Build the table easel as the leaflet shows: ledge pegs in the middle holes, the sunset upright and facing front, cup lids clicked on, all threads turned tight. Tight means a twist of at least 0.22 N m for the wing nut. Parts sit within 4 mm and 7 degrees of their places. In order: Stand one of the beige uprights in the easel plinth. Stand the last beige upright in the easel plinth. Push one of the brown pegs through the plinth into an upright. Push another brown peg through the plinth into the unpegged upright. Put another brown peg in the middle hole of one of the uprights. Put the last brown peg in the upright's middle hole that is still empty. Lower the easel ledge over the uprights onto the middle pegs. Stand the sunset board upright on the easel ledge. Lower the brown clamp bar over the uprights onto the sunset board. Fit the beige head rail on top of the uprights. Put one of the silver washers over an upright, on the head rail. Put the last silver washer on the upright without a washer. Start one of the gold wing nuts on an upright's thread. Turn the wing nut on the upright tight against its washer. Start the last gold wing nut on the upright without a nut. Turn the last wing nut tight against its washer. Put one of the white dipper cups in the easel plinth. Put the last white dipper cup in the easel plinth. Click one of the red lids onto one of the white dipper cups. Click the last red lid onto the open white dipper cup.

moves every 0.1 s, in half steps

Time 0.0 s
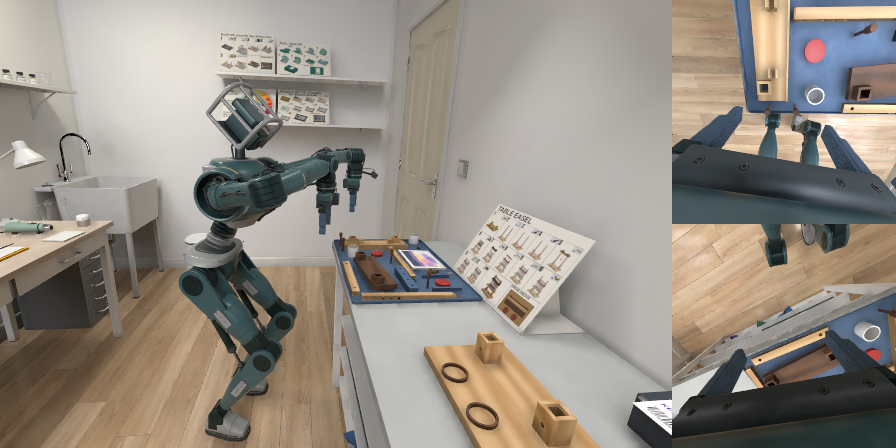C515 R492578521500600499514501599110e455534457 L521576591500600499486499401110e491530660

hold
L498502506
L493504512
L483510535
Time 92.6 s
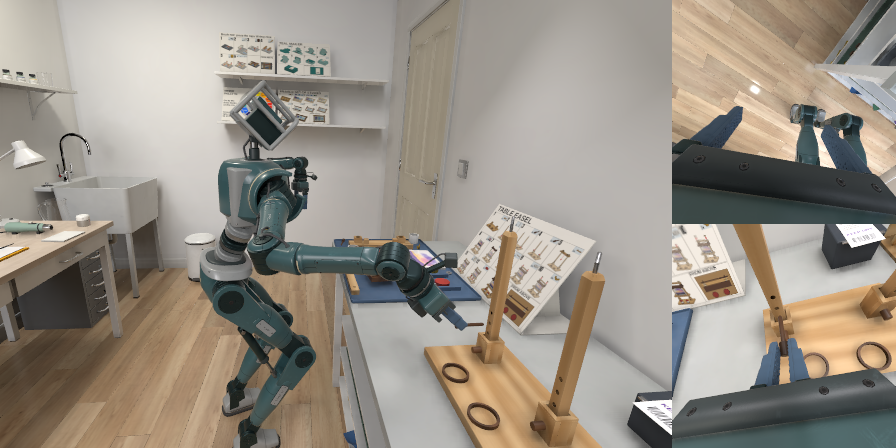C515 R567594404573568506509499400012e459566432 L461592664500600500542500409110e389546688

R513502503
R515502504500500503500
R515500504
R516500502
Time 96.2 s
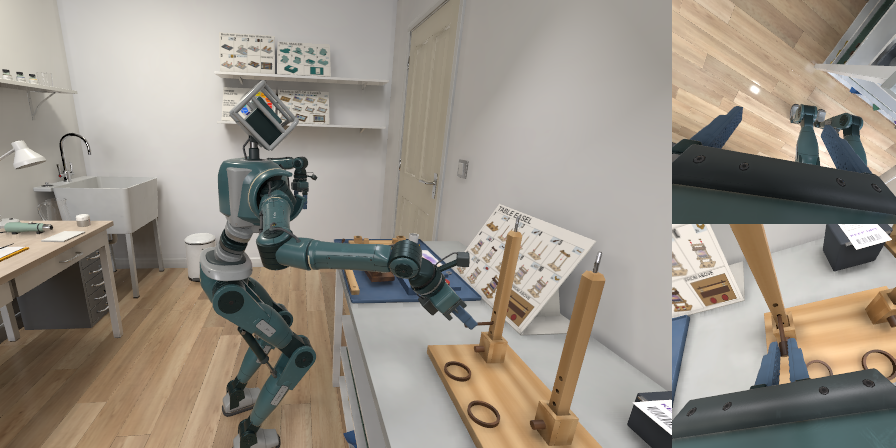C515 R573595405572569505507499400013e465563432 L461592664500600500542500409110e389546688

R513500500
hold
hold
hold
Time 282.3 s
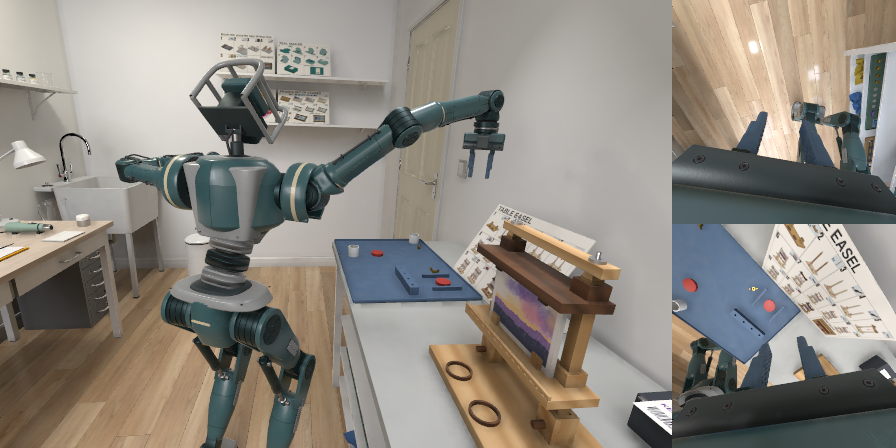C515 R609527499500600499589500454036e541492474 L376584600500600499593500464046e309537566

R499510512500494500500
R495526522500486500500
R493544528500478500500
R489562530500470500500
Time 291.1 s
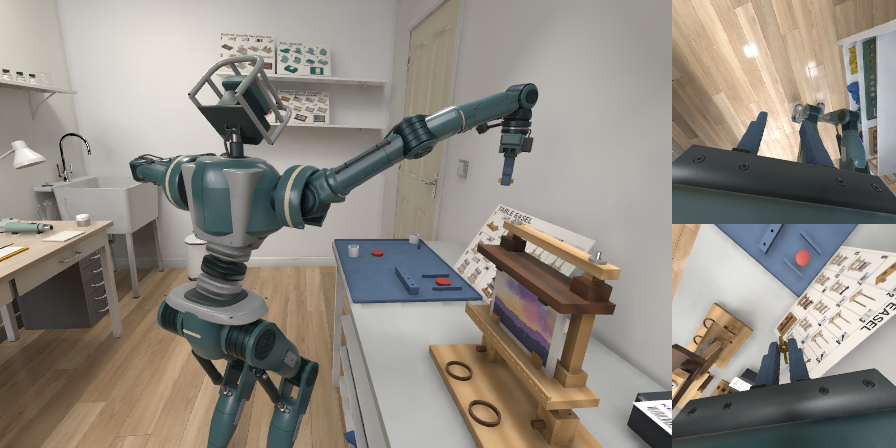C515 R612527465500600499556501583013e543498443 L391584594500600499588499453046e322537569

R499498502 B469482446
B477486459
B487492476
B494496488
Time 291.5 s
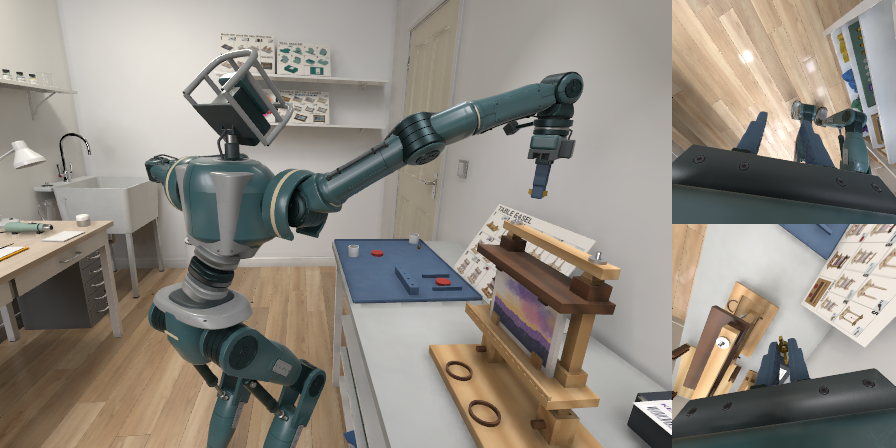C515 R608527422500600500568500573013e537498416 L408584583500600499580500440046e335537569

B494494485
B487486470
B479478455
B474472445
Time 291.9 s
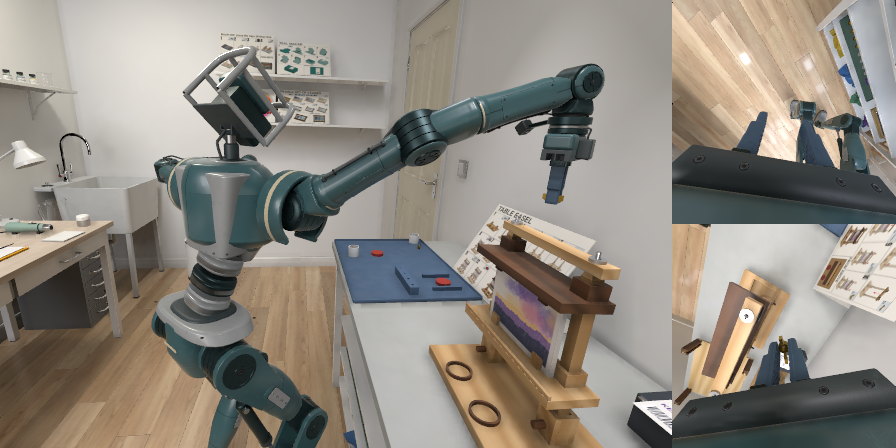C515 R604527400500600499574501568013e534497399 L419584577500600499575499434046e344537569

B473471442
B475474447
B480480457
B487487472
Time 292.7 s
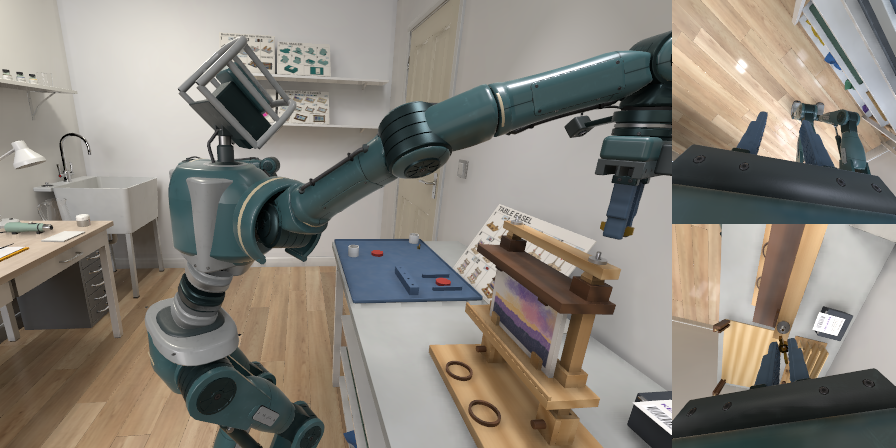C515 R592527353500600499584501554013e522497364 L440584559500600499562499421046e366537564

hold
hold
hold
hold
hold
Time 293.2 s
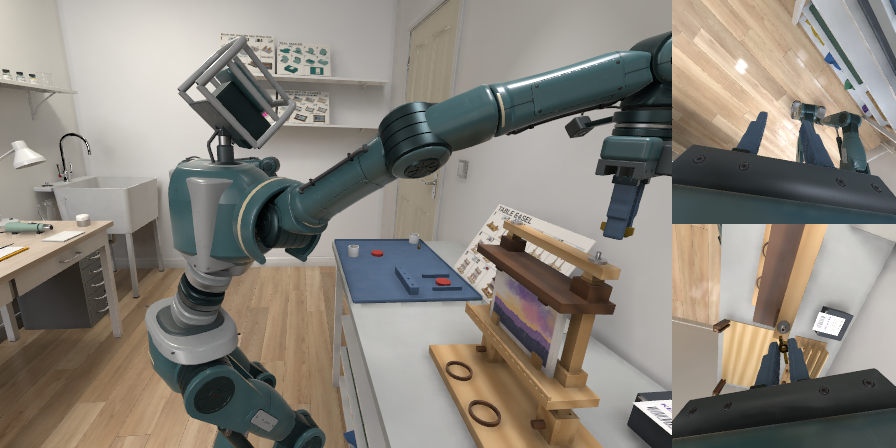C515 R592527353500600499584501554013e522498364 L440584559500600499562499421046e366537564

hold
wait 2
R499502502
R499506504
R497512508
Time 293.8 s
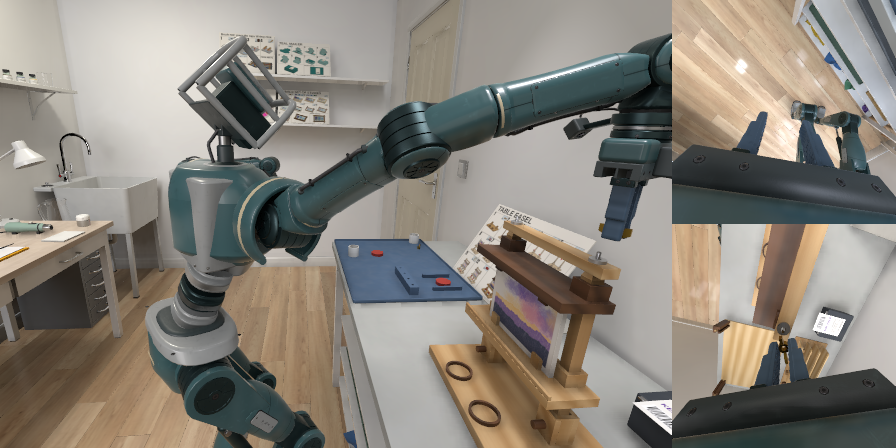C515 R591528353500600499584501553013e522498364 L440584559500600499562499421046e366537564

R495518509
R495522509500498503500
R497524510
R498522506
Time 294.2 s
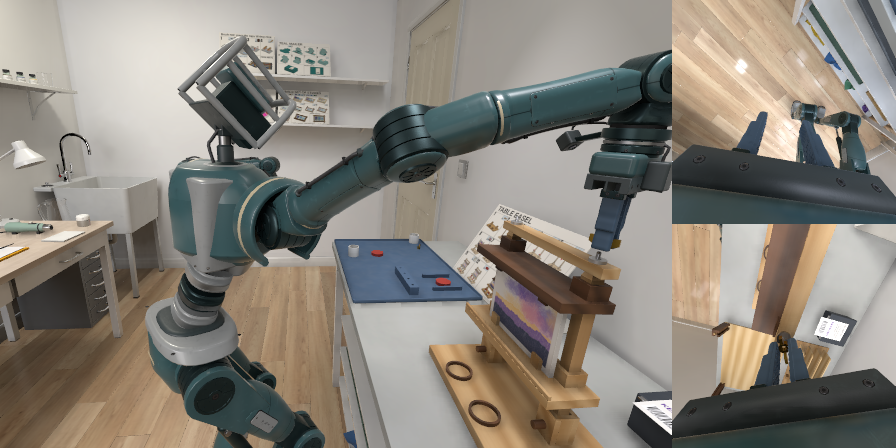C515 R591533355498600499584502554013e520498361 L440584559500600499562499421046e366537564

R499516502
R500508500
R500504500
R500502500
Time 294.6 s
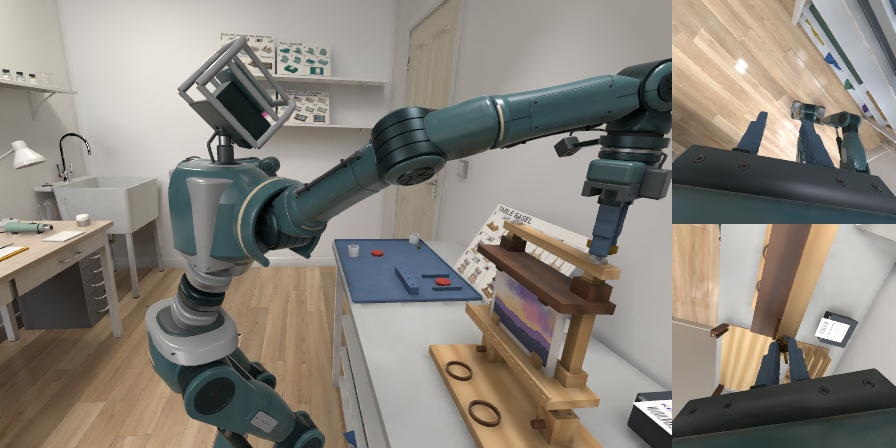C515 R590534355498600500584502554013e519499359 L440584559500600499562499421046e366537564

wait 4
R500500503
hold
hold
hold
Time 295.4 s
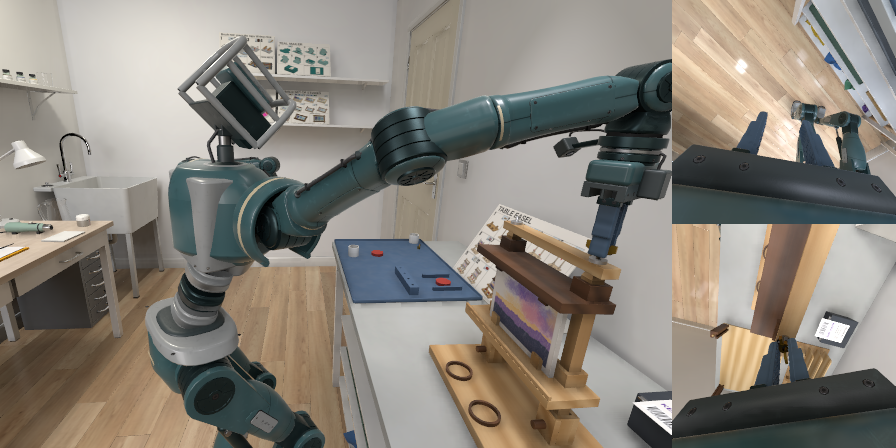C515 R590535356498600499584502554013e519499359 L440584559500600499562500421046e366537564

R500504500
R500506500
R500506500
R500506500500508500500
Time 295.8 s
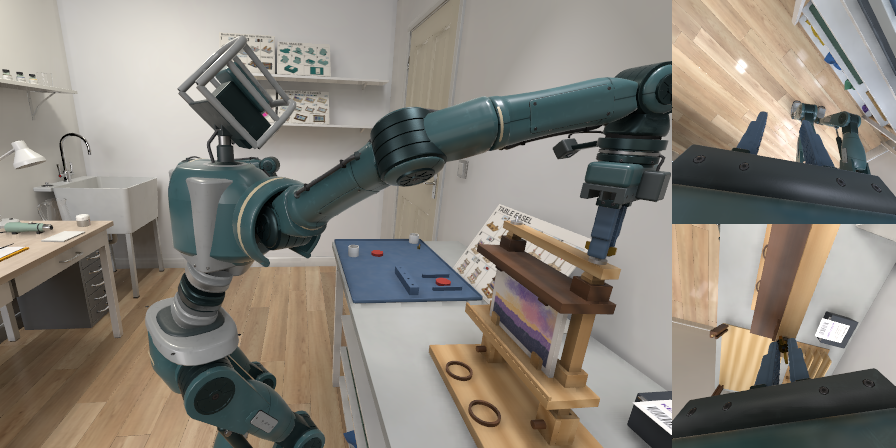C515 R590535356499600499584501554013e519499359 L440584559500600499562499421046e366537564

R500506500500544500500
R502506501500582500500
R503506500500600500500
R501506498499606502500
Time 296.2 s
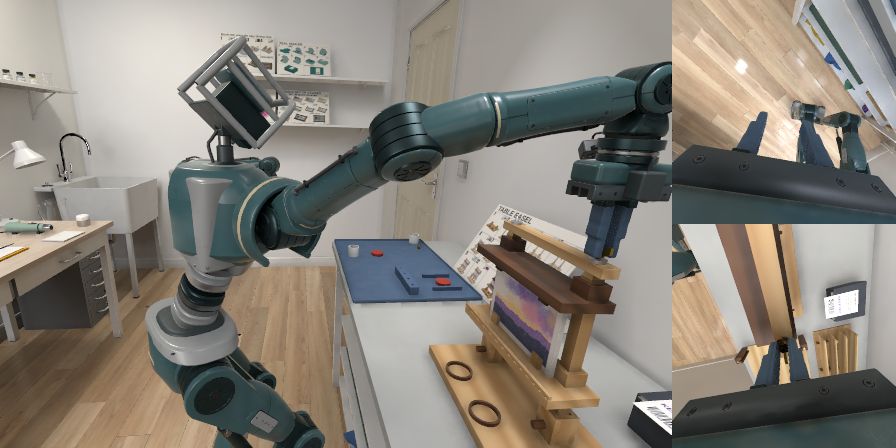C515 R590535356499600500600501497013e518498359 L440584559500600499562499421046e366537564

R500506500499606502500
R500506500499606502500
R500506500499606502500
R503506500499606502500
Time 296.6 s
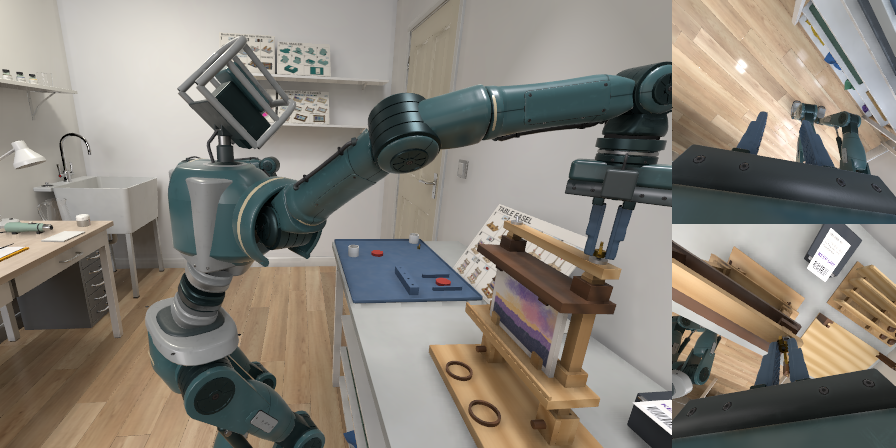C515 R590535356499600499569500427013e518495361 L440584559500600499562499421046e366537564

R503506500500604500500
R501506498500604500500
R500506500500606500500
R500506500500606503500
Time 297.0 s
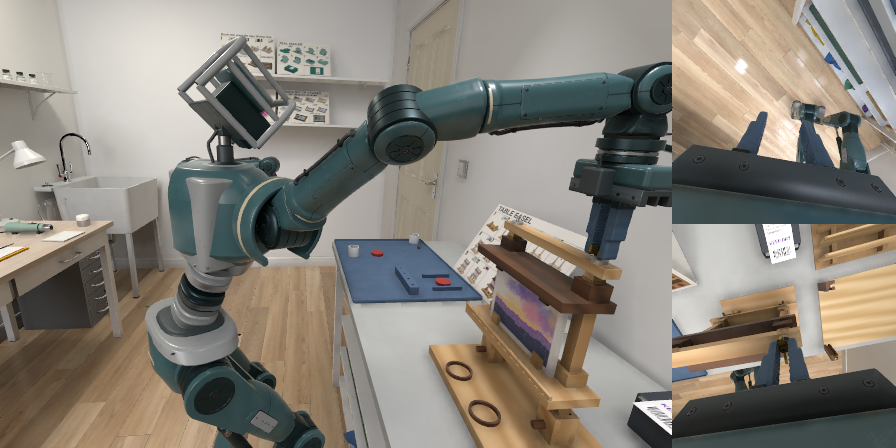C515 R590535356499600500498500400013e517493364 L440584559500600499562499421046e366537564

R500506500500606503500
R503506500499606502500
R501506498499606502500
R501506498499606502500
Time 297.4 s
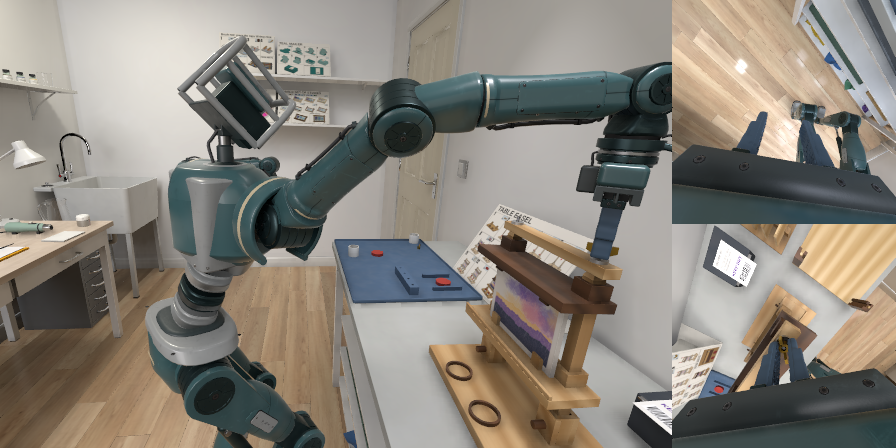C515 R590535356499600500435499424013e518490368 L440584559500600499562499421046e366537564

R501506498500606500500
R500506500499606502500e503486525
R500506500499606502500
R501506498499604502500
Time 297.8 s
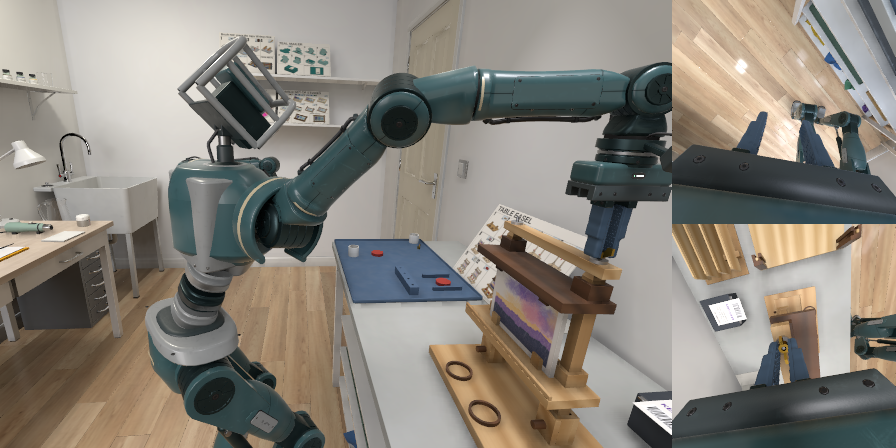C515 R590535356499600499400499492013e518487372 L440584559500600499562499421046e366537564

R501506498500604500500e503496510
R501506498500606500500e500500500
R500504500500606503500e502500501
R500504500500606503500e501502498
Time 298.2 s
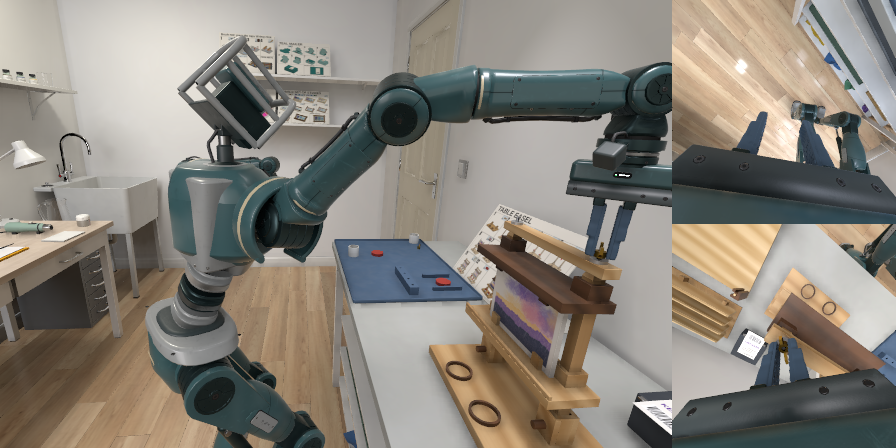C515 R591535356499600499430500571013e518487374 L440584559500600499562499421046e366537564

R500504500499606502500
R500504500500598500500
R500504500500562500500
hold
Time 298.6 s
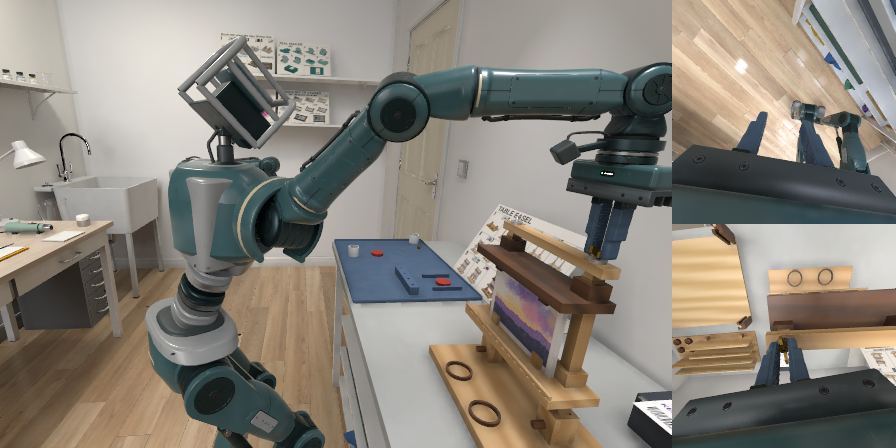C515 R590535356499600499479501598013e519486376 L440584559500600499562499421046e366537564

hold
hold
R501504498502456501531
R500504500502412501500
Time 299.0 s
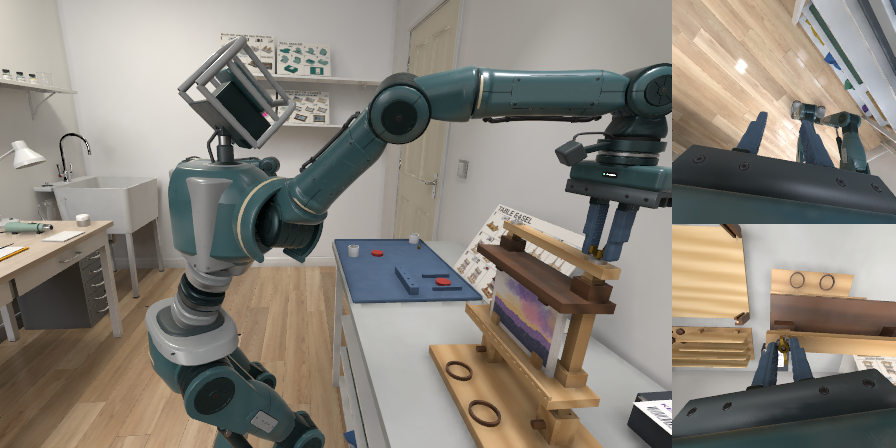C515 R591536356499600500459500591022e519486375 L440584559500600499562499421046e366537564

R500502500500394500500
R500498500500394500500
R500498500500394500500
R500500500501394498500
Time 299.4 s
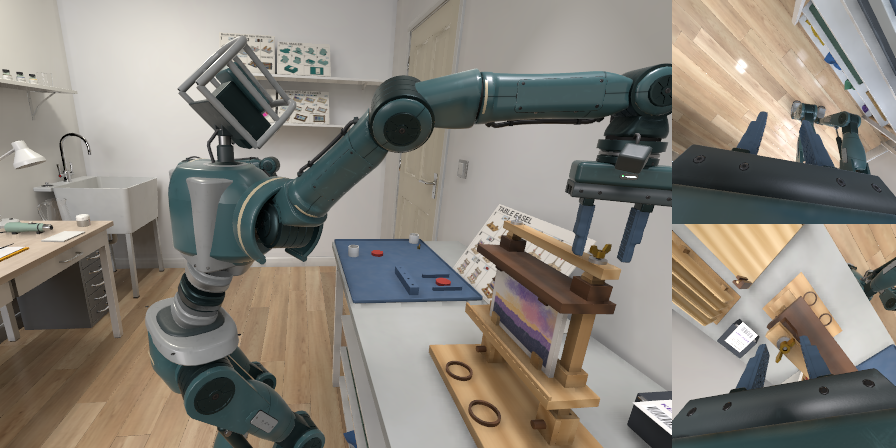C515 R591536356498600500406499534044e518489370 L440584559500600499562499421046e366537564

R500500500501394498500
R498500499500394500500
R500500500500394500500
R500500500500394500500
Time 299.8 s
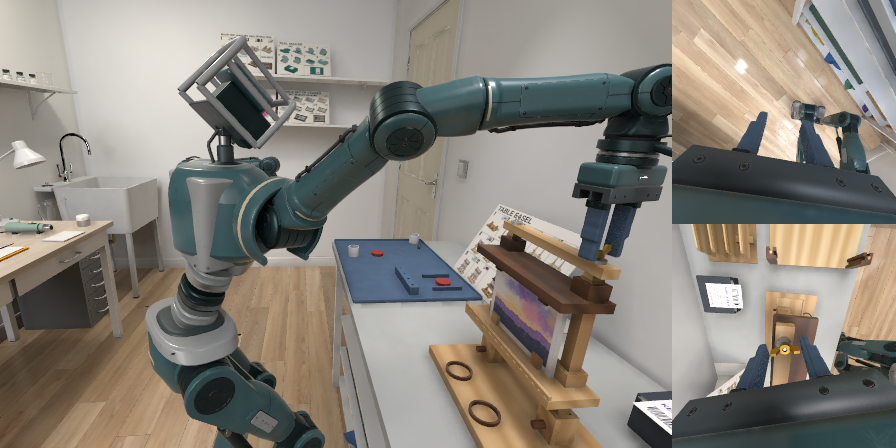C515 R590536356498600500410498456044e518491366 L440584559500600499562499421046e366537564

R501500498501394498500
R500500500501394498500
R500500500500394500500
R500500500500394500500
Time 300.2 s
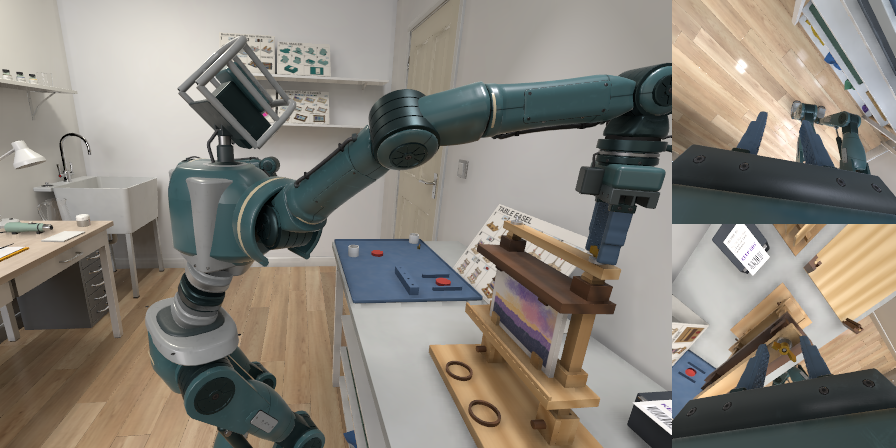C515 R591536356499600499469499405044e518494363 L440584559500600499562499421046e366537564

R500500500500394500500
R498500499501394498500
R500500500501394498500
R500500500500394500500
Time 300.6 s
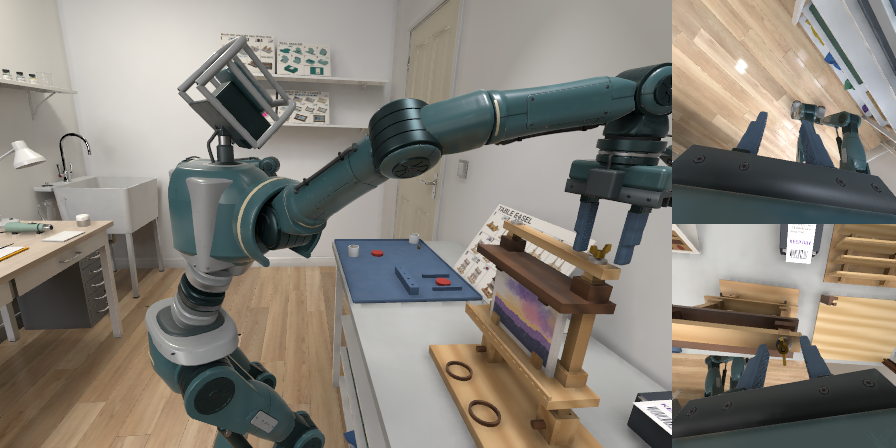C515 R590535356499600500537500407044e518497360 L440584559500600499562499421046e366537564

R500500500500392500500
R500500500500392500500
R500500500500394500500
R500498500502394501500
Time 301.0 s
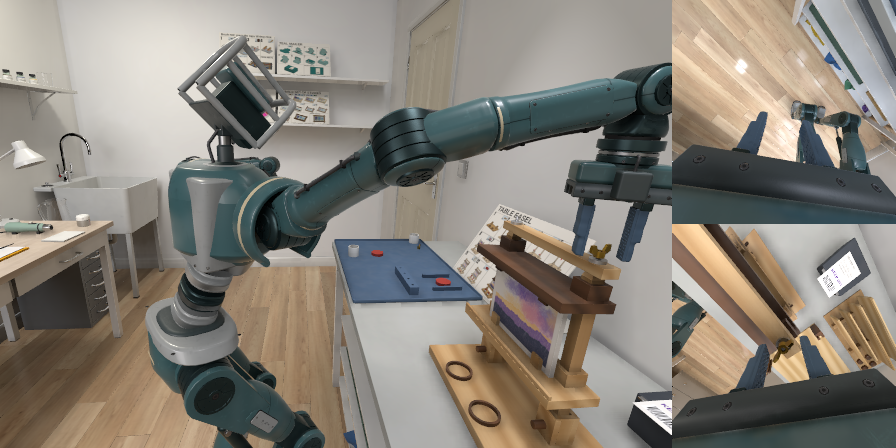C515 R591535356499600499596501472044e519500358 L440584559500600499562499421046e366537564

R500500500502394501500
R500502500501394498500
R500500500501394498500
R500498500500394500500
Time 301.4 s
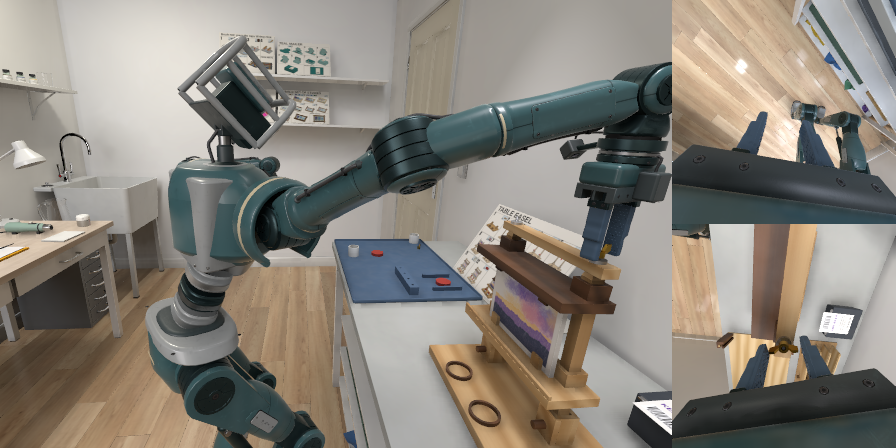C515 R591535356499600500587501549044e519502357 L440584559500600499562499421046e366537564

R500500500500394500500
R500500500500394500500
R500500500500394500500
R500500500500400500500
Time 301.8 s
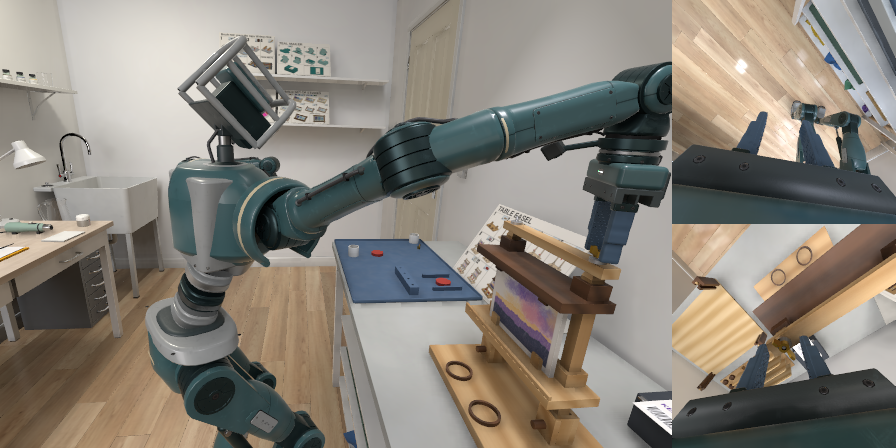C515 R591535356499600499535501594044e520504356 L440584559500600499562499421046e366537564

R500500500500438500500
R500500500500478500500
hold
R500500500500500500460
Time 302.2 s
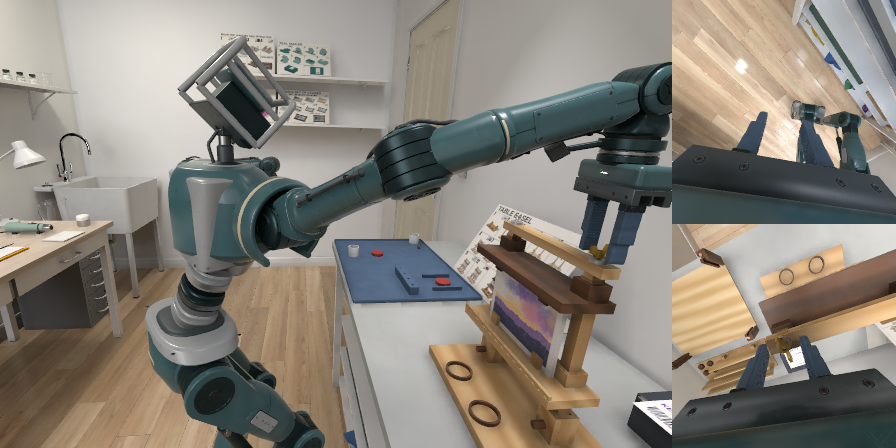C515 R591535356499600499508501600044e520504356 L440584559500600499562499421046e366537564

R500500500500500500460
R500500500500500500460
hold
hold
